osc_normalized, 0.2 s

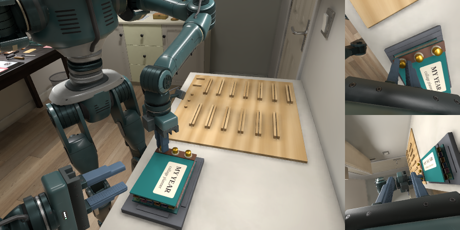R 557 -209 175, 7 99 -14, 5 -14 -99, 40. L 451 -16 69, 0 -1 -100, 99 -16 1, 15. Base. Camera 863 -327 521, -63 54 -56, 68 73 -6

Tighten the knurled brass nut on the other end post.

[0.000, 0.000, 0.000, 0.000, 0.000, 0.000, 0.28, 0.002, 0.000, -0.001, -0.001, -0.003, -0.639, 1.00, 0.000, 0.000, 0.000]
